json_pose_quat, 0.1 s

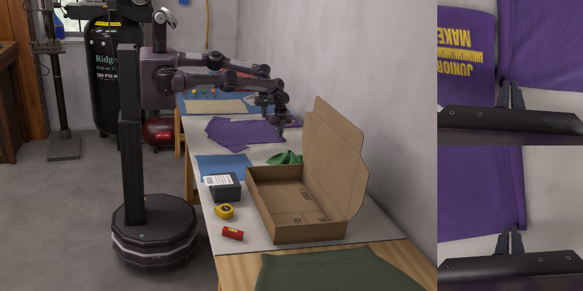R 686 -147 37, 8 0 -100, 100 1 8, 4. L 680 147 40, 8 0 -100, -100 0 -8, 4. Base. Camera -5 -2002 902, 17 88 -43, 98 -17 4
{"right": {"position": [0.686, -0.147, 0.037], "rotation": [0.026, 0.703, 0.710, 0.028], "gripper": 0.004}, "left": {"position": [0.680, 0.147, 0.040], "rotation": [0.029, -0.706, 0.707, -0.026], "gripper": 0.004}, "base": [0.000, 0.000, 0.000]}

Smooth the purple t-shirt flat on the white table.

{"right": {"position": [0.687, -0.145, 0.023], "rotation": [0.021, 0.703, 0.710, 0.023], "gripper": 0.007}, "left": {"position": [0.677, 0.147, 0.025], "rotation": [0.023, -0.707, 0.707, -0.023], "gripper": 0.007}}
